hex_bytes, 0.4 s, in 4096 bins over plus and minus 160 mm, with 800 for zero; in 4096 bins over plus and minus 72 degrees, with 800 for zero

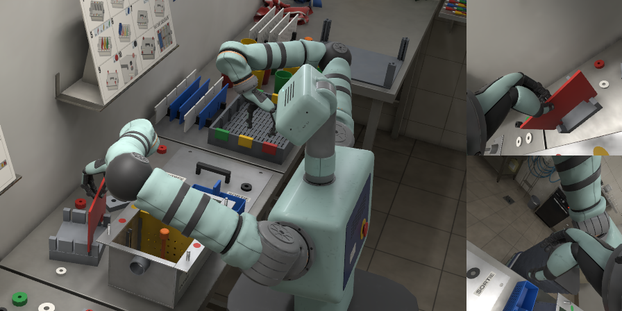R 180 1005 1768, 0 100 0, 90 0 -44, 48, tips 13 9 105, 20 70 106, 6 70 106. L -209 1085 1525, 0 100 0, 100 0 -10, 1, tips 13 -31 104, 20 -45 105, 6 -45 105. Base. Camera 1256, 6 53 85, 99 -11 0

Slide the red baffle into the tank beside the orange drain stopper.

8008008008008008006548008008008008008008008008007FB83D3DE8008007CFFFF800800800800800800800800800800800800
